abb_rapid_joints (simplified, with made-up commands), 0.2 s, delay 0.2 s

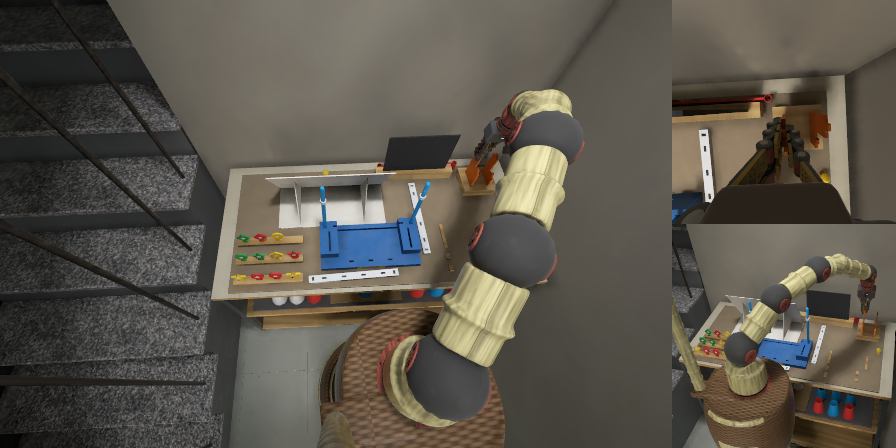R joints 36 56 17 49 8 46 -35, 733 -468 176, 21 -3 -98, -10 -99 1, 5. Torso joints 321. Base. Camera 47 175 1035, 47 -6 -88, -14 -99 0
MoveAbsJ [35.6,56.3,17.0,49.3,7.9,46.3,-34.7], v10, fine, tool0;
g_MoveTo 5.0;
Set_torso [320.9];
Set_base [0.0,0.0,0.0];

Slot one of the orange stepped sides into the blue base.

MoveAbsJ [35.4,46.2,20.3,58.3,8.1,44.5,-34.4], v300, fine, tool0;
g_MoveTo 0.0;
